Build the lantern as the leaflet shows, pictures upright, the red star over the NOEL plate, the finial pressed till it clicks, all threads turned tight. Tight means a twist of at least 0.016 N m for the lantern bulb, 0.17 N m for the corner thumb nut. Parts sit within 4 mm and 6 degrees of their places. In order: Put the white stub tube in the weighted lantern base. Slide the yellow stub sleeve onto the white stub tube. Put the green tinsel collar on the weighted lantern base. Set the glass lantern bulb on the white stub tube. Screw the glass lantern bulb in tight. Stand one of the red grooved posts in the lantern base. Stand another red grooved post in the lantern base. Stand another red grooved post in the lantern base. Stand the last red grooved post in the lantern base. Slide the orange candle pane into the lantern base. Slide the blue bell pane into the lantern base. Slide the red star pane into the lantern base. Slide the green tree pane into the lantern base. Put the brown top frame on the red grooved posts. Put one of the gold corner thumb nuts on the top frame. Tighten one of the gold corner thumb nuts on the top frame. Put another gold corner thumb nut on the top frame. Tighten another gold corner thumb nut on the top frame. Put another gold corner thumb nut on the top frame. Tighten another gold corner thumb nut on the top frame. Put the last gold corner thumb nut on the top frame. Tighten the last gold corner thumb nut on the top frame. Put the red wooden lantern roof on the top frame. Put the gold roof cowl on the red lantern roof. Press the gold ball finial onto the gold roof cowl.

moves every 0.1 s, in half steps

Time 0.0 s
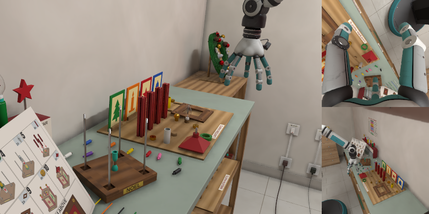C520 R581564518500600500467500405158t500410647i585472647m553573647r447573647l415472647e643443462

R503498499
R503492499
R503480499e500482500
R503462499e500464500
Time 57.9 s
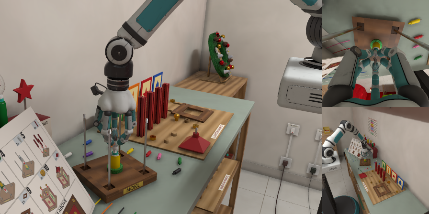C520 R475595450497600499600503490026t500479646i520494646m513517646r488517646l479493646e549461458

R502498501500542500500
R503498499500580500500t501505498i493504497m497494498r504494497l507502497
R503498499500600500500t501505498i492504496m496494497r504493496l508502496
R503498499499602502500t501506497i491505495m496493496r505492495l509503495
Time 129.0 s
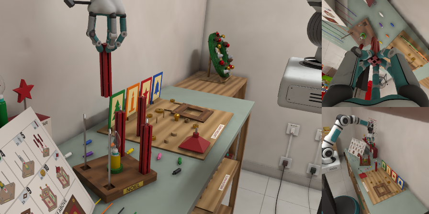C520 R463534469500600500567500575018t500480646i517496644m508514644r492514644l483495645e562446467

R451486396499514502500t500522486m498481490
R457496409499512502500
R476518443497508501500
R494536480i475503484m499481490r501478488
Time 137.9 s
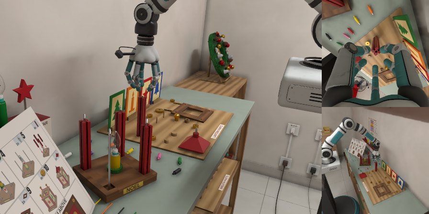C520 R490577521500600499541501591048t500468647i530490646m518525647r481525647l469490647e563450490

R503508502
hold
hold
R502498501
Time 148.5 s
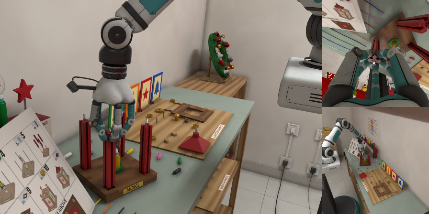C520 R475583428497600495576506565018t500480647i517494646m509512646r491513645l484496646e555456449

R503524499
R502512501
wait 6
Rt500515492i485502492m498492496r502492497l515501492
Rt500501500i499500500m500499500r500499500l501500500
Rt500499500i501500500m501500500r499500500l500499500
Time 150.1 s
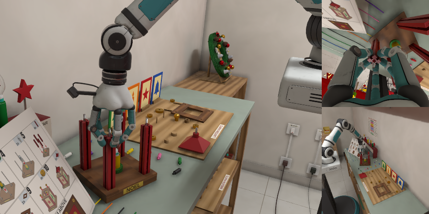C520 R475586428497600495576506565027t500475647i521493645m511516645r489517645l480495646e553458449

R503478499t500490499i513495501m510512501r491510501l485494500
R504460500t500494500i509497501m507509501l490496501
R503440502t500498500i504499501
R503432502
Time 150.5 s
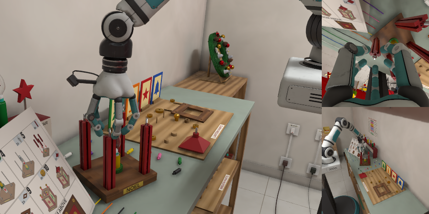C520 R475577428496600495576506565048t500467647i531490647m519526646r481525646l469490647e556454450

R503438502
R504456500l501500500
R502476501
hold
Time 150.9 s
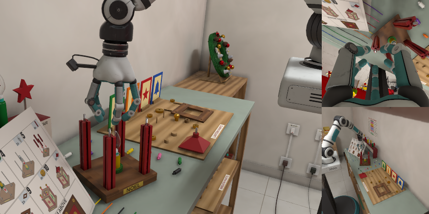C520 R475569428496600495576506565049t500468647i530490647m519526646r481526646l470490647e560449451

hold
hold
R504496500i501500500l499500500
Rt500492503i512496503m504506503r495507503l488496503
Rt500477505i537488504m515522506r484522506l462488505
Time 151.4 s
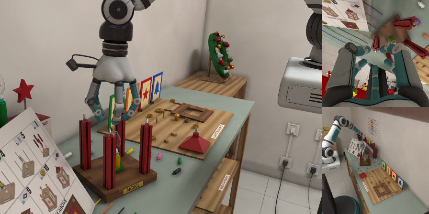C520 R475569428497600495576506565051t500466647i533489647m520527647r480527647l468490647e560449451

Rt500458503i562480495m524533503r475536503l438480495
Rt500455498i567478482m529539497r474536498l433478482
Rt500468496i548484479m521529495r480528495l453484479
Rt500481495m512517495
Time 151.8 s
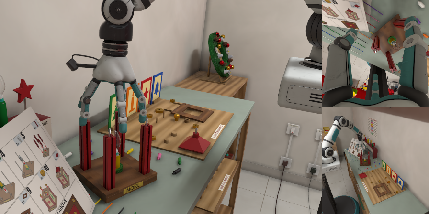C520 R475569428497600495576506565147t500418649i602467638m549567649r453565649l398467638e560449451

Rt500490497i509497492l489497491
Ri505499496r498503499
Rt500498499l497499497
R502498515502494501500t500512500m498497500r501498499
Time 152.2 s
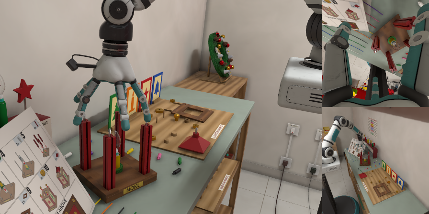C520 R475569428497600495576506565158t500408646i613463629m553573647r447573647l388464630e560449451

R505496543502484501500t500514500m496494500r504495499
R504494578501470503500t500513500m494492500r506492500
R504492610502456504500t500508500m494492500r506492500
R504496629503448502500t500506500m494492500r506491500
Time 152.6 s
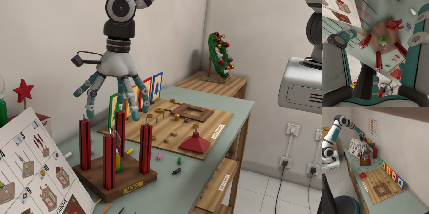C520 R475569440496600496564506576144t500423646i613464629m548566647r452566647l388463629e561447457

R505500634506444501500t500505500m494491500r506491500
R505502634505444503500t500504500m494491500r507491500
R505502634505444503500t500505500m494491500r507491500
R505504634506444501500t500506500m493491500r507491500
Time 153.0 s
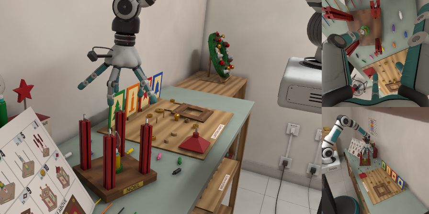C520 R476569472496600497523504597120t500430647i613464629m540554647r461554647l387463629e562446469

R505506634506444501500t500507500m493491500r507491500
R505506634504444500500t500507500m493491500r507490500
R504506636506444501500t500508500m493491500r507490500
R504508636506444501500t500508500m493491500r507490500
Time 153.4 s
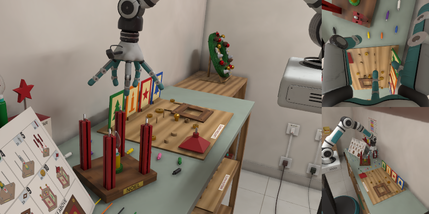C520 R477571501496600499482501598096t500439647i613464629m532544647r469543647l387463629e561449481

R504510633506444501500t500508500m493490500r507490500
R504510633506444501500t500508500m493490500r507490500
R505510634506444501500t500509500m493490500r507490500
R505508634504444500500t500511500m493490500r507491500
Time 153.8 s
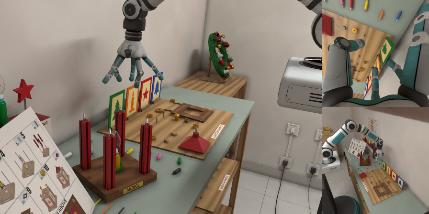C520 R478573529495600500443497582070t500449647i613464629m523532647r477531647l387463629e559455494

R505508634504442500500t500511500m493490500r507491500
R505506631506444501500t500512500m493490500r507490500
R504504629506446501500t500511500m493490500r507490500
R505512604504456500500t500511500
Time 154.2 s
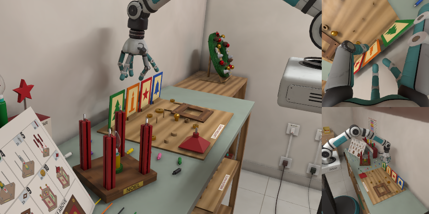C520 R479575558495600501415495552043t500464647i613464629m515521647r485521647l387463629e558466507

R504530563504474500500t500511500m496495499r504495499
R501532526504488500500t500511500m497496499r503496499
R501516505t500511500
Rt500503499m497496499r502496499l500500501
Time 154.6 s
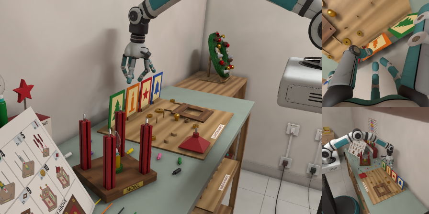C520 R479580567495600502409494540025t500477647i613464629m511516647r489515646l387463629e557473512

Rt500508495i498501502m494492496r505492496l502501502
Rt500502500i500500499m500499500r500500501l500500501
Rt500505499i499500500m499498499r502498499l501501501
Rt500508497i497501503m497495497r504495497l505502504
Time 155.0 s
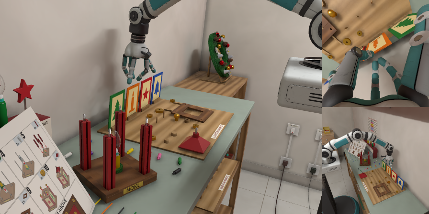C520 R479580567495600503409494541016t500482645i611464630m509512645r491512646l388463630e557473512

R501498498t500499501i502499499m502503501r498503501l499500499
Rt500497502
R501498498m503505503
hold
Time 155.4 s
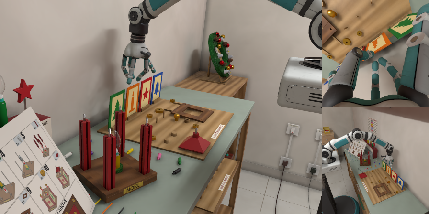C520 R479580566495600503409494541019t500482646i612464630m510514646r490514646l388464629e557473512

hold
hold
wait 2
R500518500
R500536500
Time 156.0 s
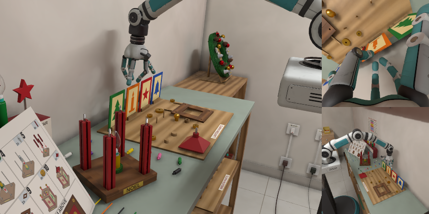C520 R479583566495600502409494541020t500482646i612464630m511514647r489514646l387464629e557474512

R500542500498502499500
R499532502
R502520501
hold
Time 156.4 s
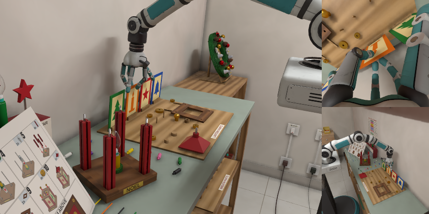C520 R478589567495600502409495542020t500482646i612464630m511514647r489514646l387464629e555479513

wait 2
Rt500501500m499498500r501499500
Rt500504500m497496500r503496500
hold
Rt500504501m496495500r503496500
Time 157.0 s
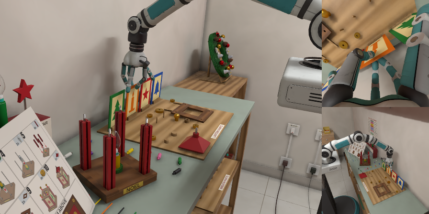C520 R478589567495600502409495542014t500485646i612464630m509512647r491512647l387464629e555479513

Rt500504501m496495500r503496500
Rt500505500m496495500r503496500
Rt500506499m495494501r504495499
Rt500506499m495494501r505494501
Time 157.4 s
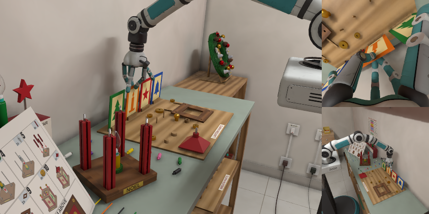C520 R478589566495600502409495542005t500490647i612464630m506508649r493508648l387464629e555479513

Rt500501499m496496499r505494501
Rt500510494i499500500m491489491r507492493l502501502
Rt500519486i497501502m486482482r512485484l505501504
Rt500527479i495502505m482478476r516481478l506502505
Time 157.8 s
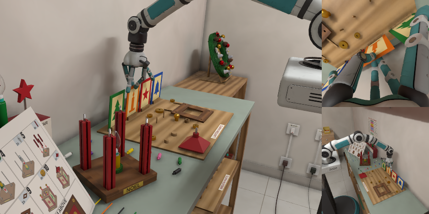C520 R478589566495600502409495542001t500491647i608465633m505505650r494506648l389464630e555479513

R503494499t500525481i495502504m483479479r516482481l506502505
R504478498t500523483i496501503m483477481r515481482l506502505
R504460498i496501503l506502505
R505452499i494502504l506502504
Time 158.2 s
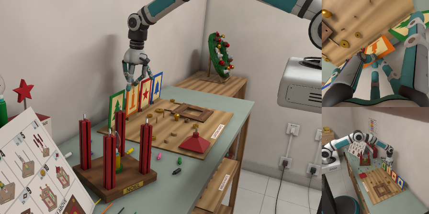C520 R478585566495600502409495542000t500492645i603467638m505506649r494506647l396466636e556476512

R505456499m483476481l506502504
R503474499i497501502l507502504
Ri497501502l507502504
R503498499i497501502m483476480l507502504
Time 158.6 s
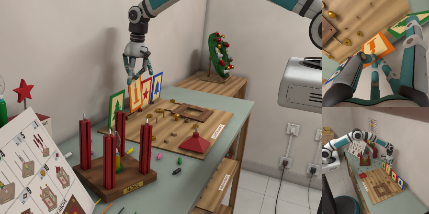C520 R479580566495600502409495542000t500493645i598468641m505506649r494506647l404469641e557473512

Rl506502503
Rl505502503
hold
hold
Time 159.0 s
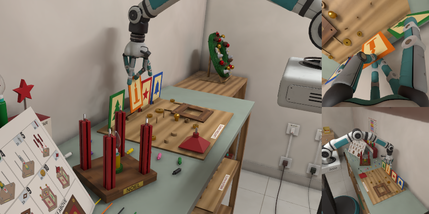C520 R479580566495600502409495542000t500493645i595469643m505506649r494506647l410471645e557473512

hold
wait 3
R498484476500510500500
R496468449500522500500
R492450416501534498500
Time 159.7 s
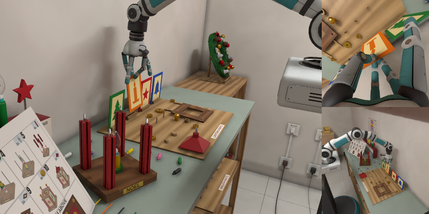C520 R478577561495600502413495548000t500493645i595469643m505506649r494506647l411471645e557469509

R492440394501546498500
R490436382501552498500
R491438380501552498500
R489440379503552499500
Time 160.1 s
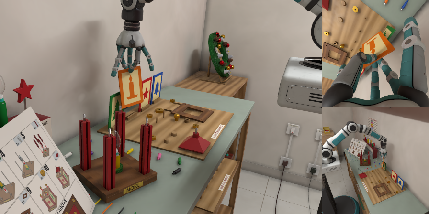C520 R475564537498600505435495576000t500493645i595469643m505506649r494506647l411471645e560456495

R489440379502554501500
R489440379502554501500
R491440380502554501500
R490440382502554501500t500522484m482475479r516481482
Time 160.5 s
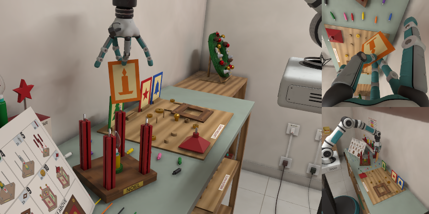C520 R472553514499600508465492593000t500493645i595469643m505506649r494506647l411471645e563447481

R490440382502554501500
R489440379502554501500
R489444379503556502500
R489454376503556502500
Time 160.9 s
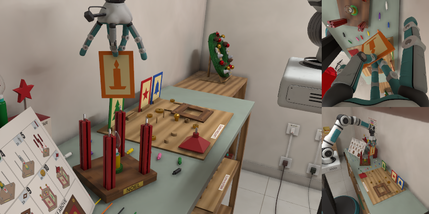C520 R469541488502599510504490599000t500493645i595469643m505506650r494506647l411471645e564444470

R491466373503558502500
R488478369505558503500
R488486369505558503500
R489492372504558505500
